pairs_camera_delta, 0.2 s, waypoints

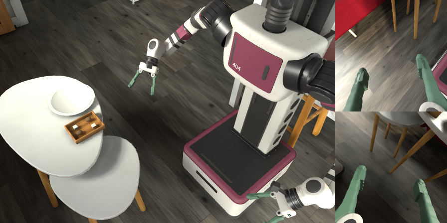R -122 -105 1357, -34 94 5, -92 -34 18, 100. L 296 341 970, -78 47 42, -6 -72 69, 100. Camera 1392, 1 -66 -75

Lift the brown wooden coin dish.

R: position x=+0 y=+7 z=+8 rotation rx=+0.1 ry=+0.0 rz=+0.0 | L: position x=+0 y=+6 z=+7
